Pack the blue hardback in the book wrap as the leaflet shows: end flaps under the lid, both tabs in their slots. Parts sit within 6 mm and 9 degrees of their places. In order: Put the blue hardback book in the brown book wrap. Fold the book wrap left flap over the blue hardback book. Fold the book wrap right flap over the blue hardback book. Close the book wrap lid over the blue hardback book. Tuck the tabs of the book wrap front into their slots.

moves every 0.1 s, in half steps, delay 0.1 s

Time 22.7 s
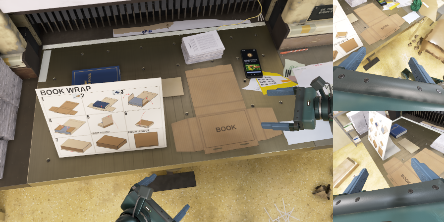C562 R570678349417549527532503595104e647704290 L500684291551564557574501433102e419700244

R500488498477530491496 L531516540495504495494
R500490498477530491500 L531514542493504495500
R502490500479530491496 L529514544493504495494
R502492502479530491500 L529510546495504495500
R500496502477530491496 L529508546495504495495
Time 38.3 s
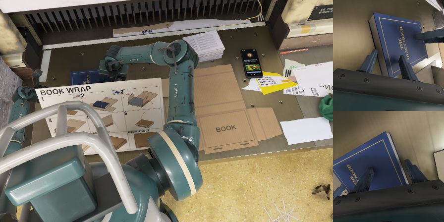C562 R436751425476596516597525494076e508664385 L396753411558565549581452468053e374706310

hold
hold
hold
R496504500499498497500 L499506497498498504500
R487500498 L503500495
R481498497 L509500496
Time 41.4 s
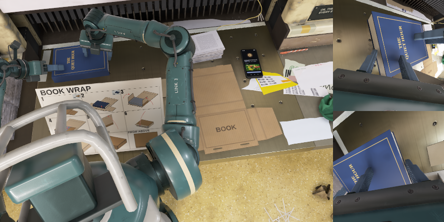C562 R430709427479597515597522496078e505648382 L393712412553568552585454474053e364694311

R506396479 L561396482503508495500e506472514
R513400475499498506500 L567400478
R521404472 L574406475505508496500
R524408470500496509500 L578408470505508496508
R531416466 L584418467505508496500
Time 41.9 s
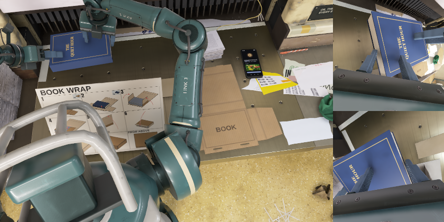C562 R438685422479597514598521498078e513638378 L402688407551568552585454476053e362686312

R534426464499496506500 L588428464503506495500
R535442462499496506500 L588446464503506495500
R530458464498496508500 L583462466505506496500
R510474476 L563478478
R491486487500498509507 L541488490
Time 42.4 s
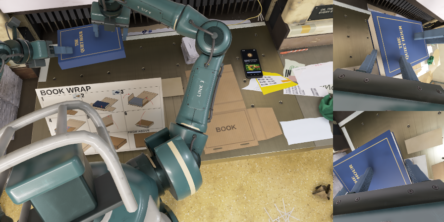C562 R452672415479597514598521501079e527634373 L416674399549568555587454479054e362681313

hold
hold
hold
hold
hold
hold
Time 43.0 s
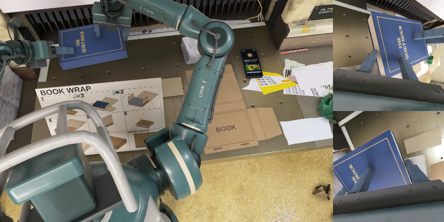C562 R452672415479597514598521502079e528634372 L416674398549568555586454479054e362681314

R479490492 B499499500
B498498500
B498497500
B497496500
B496494500
B495493500
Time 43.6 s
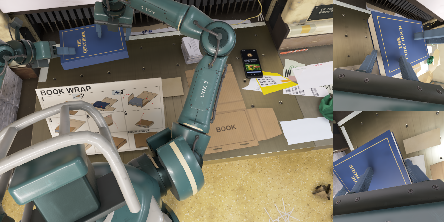C562 R454672414479597514598521502079e530634372 L418674398549568555586454480054e364681313

L533492497 B495492500
B495492499
B495492499
B494492500
B494492500
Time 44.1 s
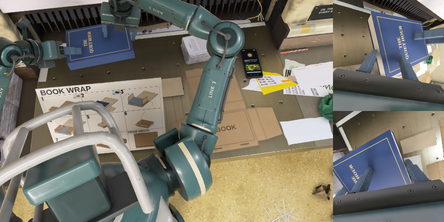C562 R459672414479597514598521502079e535634372 L423674398549568555586454480054e369680313

B494492500
B495492500
B496493500
B496494500
B497496500
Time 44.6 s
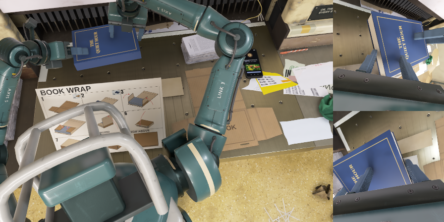C562 R464672414479597514598521502079e540634371 L428674398549568555587454480054e374680313

B498497500
B499498500
hold
B499499500
B498498500
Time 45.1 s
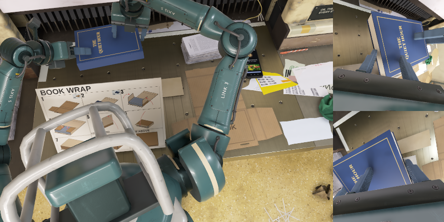C562 R466672414479597514598521502079e542634371 L430674397549568555587454480054e376680313

B498497500
B497495499
L530494497 B496494499
B495493500
B495493500
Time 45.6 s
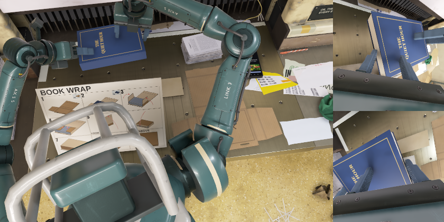C562 R468672413479597514598521501079e544634371 L432674397549568554586454479054e379680313

B495492500
B494492500
B494491500
B494491500
B495492500
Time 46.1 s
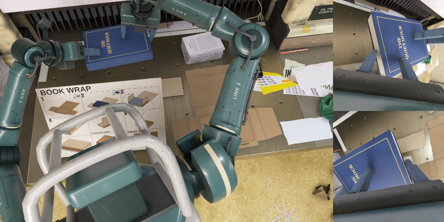C562 R474672413479597514598521501079e550634370 L438674397549568554586454479054e384680312

B495493499
B495494499
B496495500
B497495500
B498496500
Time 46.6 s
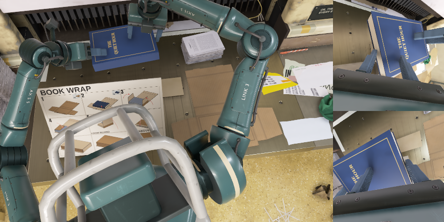C562 R479672412479597514598521501079e554634370 L443674396549568554586454479054e388680312

hold
hold
B499499500
B498498500
B497496500
